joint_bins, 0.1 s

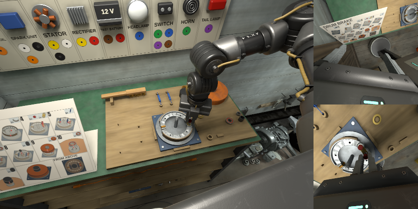R joints 100 40 -114 126 -71 -4 24, 418 -268 99, 0 0 -100, -51 -86 0, 14. L joints 0 138 35 118 -66 54 120, 372 342 496, 16 -15 -97, -55 -84 4, 110. Torso joints 737. Base. Head -18 50. Camera 123 -24 628, 61 -20 -77, -31 -95 0

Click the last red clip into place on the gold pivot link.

127 128 128 128 128 127 128 0 128 128 128 128 128 128 128 255 128 128 128 128 128 128
